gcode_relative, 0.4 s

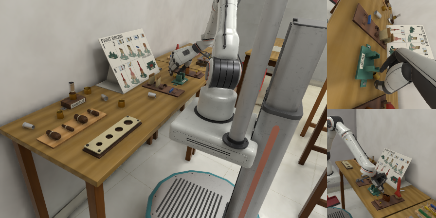R 435 -435 32, 43 -26 -87, 52 85 0, 19, tips 21 38 177, 22 95 179, 9 62 105, -14 57 94, -30 55 85. Base. Camera -88 844 535, 36 -79 -49, -89 -45 8

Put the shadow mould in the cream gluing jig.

G91 G1 X0.4 Y-0.3 Z-9.6 A0.0 B0.0 C0.0 S4.4
M100 (thumb) 0.1 3.1 0.1
M100 (index) 0.0 -6.0 0.3
